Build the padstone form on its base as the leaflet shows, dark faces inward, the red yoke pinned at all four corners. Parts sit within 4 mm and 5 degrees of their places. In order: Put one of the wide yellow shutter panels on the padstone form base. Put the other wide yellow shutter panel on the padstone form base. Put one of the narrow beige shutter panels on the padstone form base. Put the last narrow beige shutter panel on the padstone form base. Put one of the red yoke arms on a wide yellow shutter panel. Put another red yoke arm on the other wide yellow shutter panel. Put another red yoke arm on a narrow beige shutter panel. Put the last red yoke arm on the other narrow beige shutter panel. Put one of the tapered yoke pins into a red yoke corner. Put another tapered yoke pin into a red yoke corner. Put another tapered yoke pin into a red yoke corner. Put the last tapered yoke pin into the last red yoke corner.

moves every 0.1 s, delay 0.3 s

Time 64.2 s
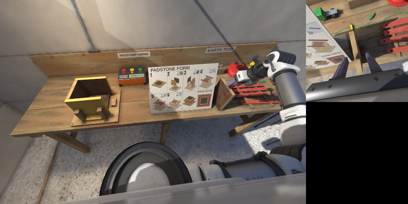C553 R616615366496592540599500510052e590574258

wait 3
R499506503
R497512505
R496520509
R497524511
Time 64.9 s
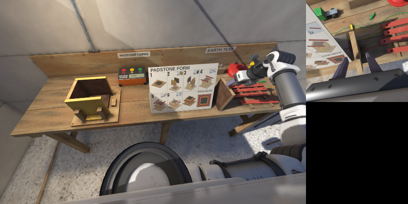C553 R616615366496592540599500511052e590574258

R498526512
R499525510500500499500
R499520508
R499513506
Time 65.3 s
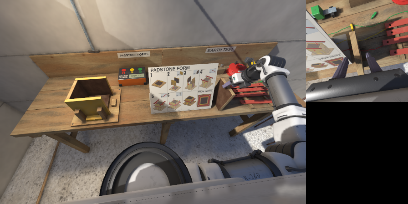C553 R615624370496592540599500511052e589578261

R500506503
hold
hold
hold
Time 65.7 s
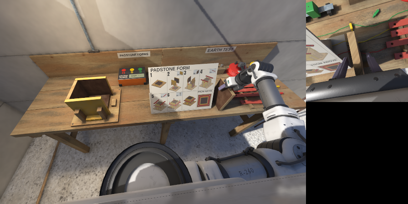C553 R614631373497592540599499511052e589581263

R500500500500500500460
R500500500500500500460
R500500500500500500460
hold
R500500500500500500461
hold
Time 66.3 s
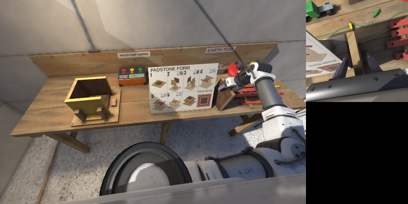C553 R614631373497592540599499511046e589581263

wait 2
R500496500
R500489500
R500477501
R499466500
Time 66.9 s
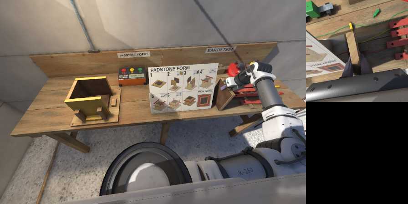C553 R614631373497592540599499511018e589581263

R499453500
R499443500
R499436501501500500500
R499433501
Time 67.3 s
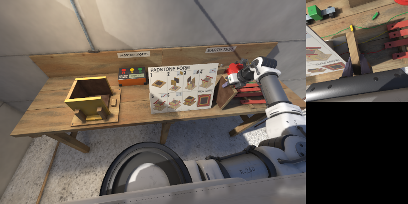C553 R614624373497592539599499511018e589577264

R499432501
R499431501
R495432500
R487434500
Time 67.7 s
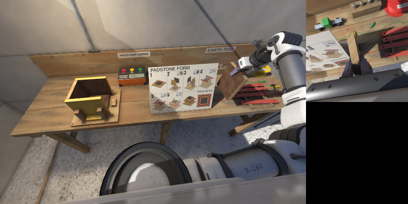C553 R614599373497592540599499510018e587565266

R475440499
R461449499
R448462498500499500500
R440477498
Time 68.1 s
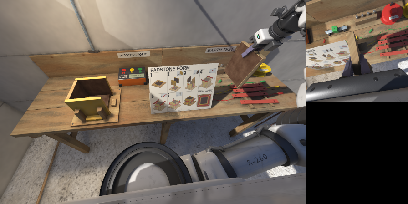C553 R612571373497592540599499510018e583550272

R436488497
R433495498499500500500
R433499497e500502502
R432500498e501507509
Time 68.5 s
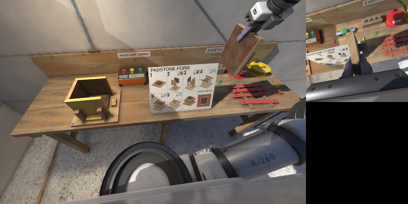C553 R592555373497592540599499511018e580541269

R433500498
R433499497499499500500
R433499497e493500521
R433499497e491501526
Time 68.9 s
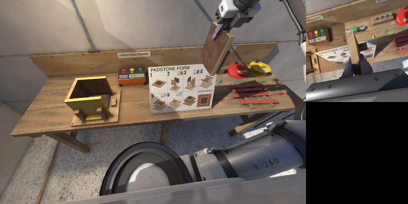C553 R565554372497592539599499510018e580540269

R433499498499500501500
R433498497e485496530
R433498497e482497534
R433499498e478491532
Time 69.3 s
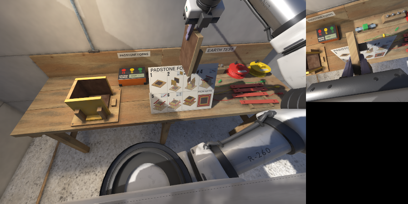C553 R537554371497592538599499511018e577539276

R434499498e473492536
R434498497499499500500e470496539
R434499497e466492536
R434498498e461495539
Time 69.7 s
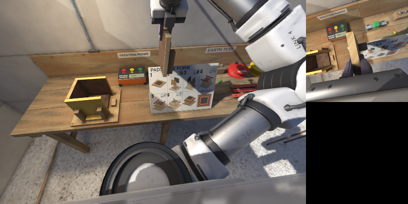C553 R509553370497593538599499511018e569536289

R433498497500500500500e457496538
R433498497e453492532
R434499497e451491528
R434499497500500500500e447500531
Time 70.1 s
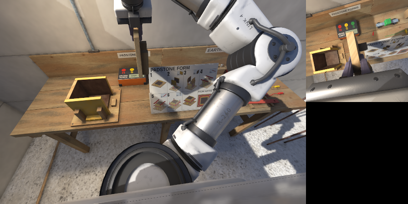C553 R478553369497593537599499511018e551534309

R434505497499500500500e446502528
R436514498e448502521
R445526499
R458537499
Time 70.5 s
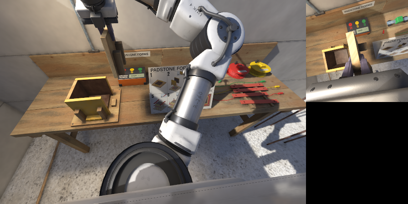C553 R454553368497593537599499511018e535532318

R473542500
R486540500
R495532500
R499522499
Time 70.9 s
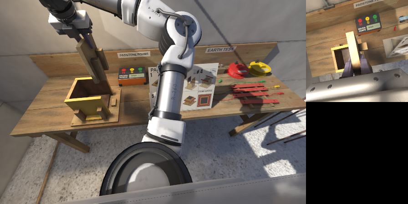C553 R431563367497593536599499511018e517534326

R500512500
R500504500
hold
hold
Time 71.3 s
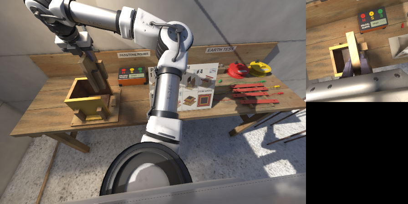C553 R427577367497593536599499511018e516540329

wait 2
R500504499
R500509499
R500511500499500500500
R500509500
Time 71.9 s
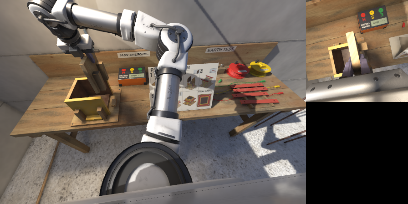C553 R427579367497593536599499511018e516540329

R500506501501500500500
R500504501502500500500
R500504499502500500500
R501505497502500500500
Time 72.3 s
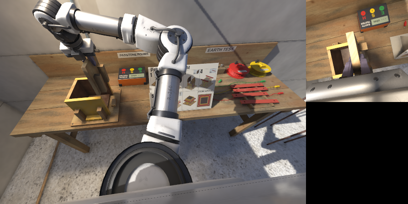C553 R427583367496594535599499511018e517542330

R501506496503500500500
R501506497
R500504497501500500500
hold
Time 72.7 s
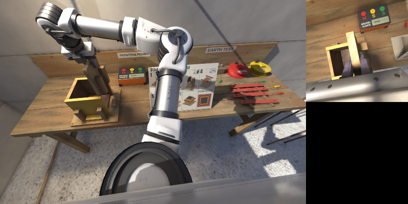C553 R427585367496592538599499512018e518543330

hold
hold
hold
R500505500
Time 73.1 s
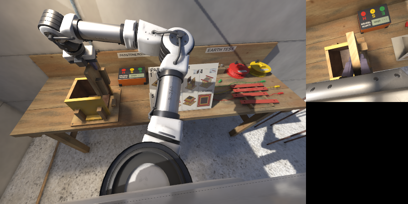C553 R427588366496592540599499511018e518543330

R500514500
R500525500
R501533499
R501540499
R501543499e502523507
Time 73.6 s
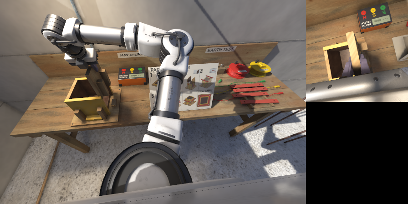C553 R427591366496591540599499512018e519544330

R500542499
R500539499
R500530499
R500522499
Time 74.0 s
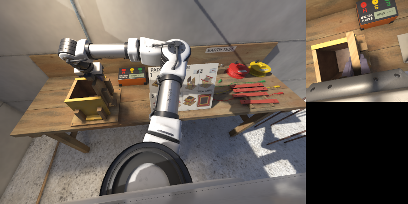C553 R427611366496591540599499512018e520554333

R500516499
R500514499
R501513499
R500511499
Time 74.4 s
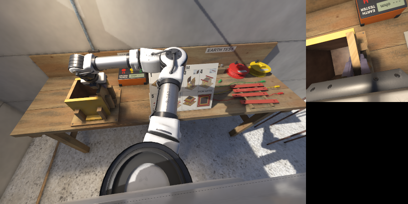C553 R427621366496592540599500512018e519559334

R500506500
hold
hold
R500501500500500500523
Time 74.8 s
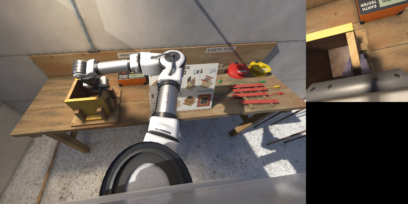C553 R427626365496591540599499512018e519562335

hold
hold
hold
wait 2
R501497500
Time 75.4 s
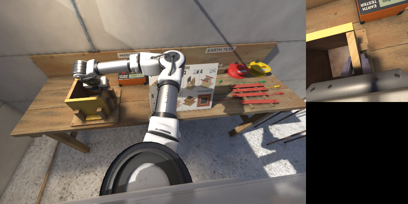C553 R427627365496591540599499512038e519562335

R501491500
R500481500
R500472500
R500468500
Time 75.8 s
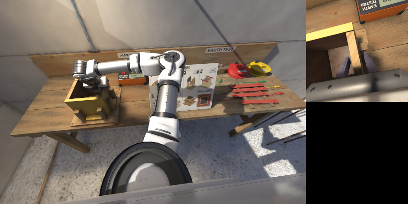C553 R427626365496591540599499512041e519562335

R500468500
R499473500
R500480500
R500488500
